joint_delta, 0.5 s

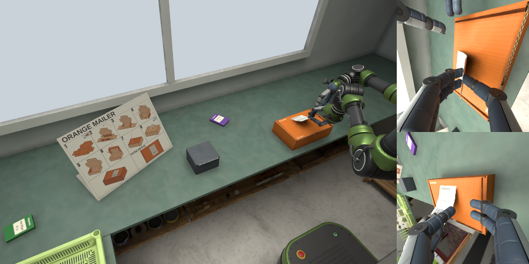R joints 10 20 64 75 -99 81, 575 -121 940, 0 59 -81, 1 -81 -59, 26, tips 0 -22 145, 12 21 146, -12 21 146. L joints -36 4 97 -3 -97 36, 518 -18 938, 70 1 -71, -71 -1 -70, 0, tips 0 6 144, 12 -5 146, -12 -5 146. Torso joints 747. Base. Camera -58 877 1685, 66 -31 -68, -43 -90 0

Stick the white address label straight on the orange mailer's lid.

R500500499500500500501t500500500i500500500m500500500 L490483456500560512500t500475484i500524486m500520489 B500500500
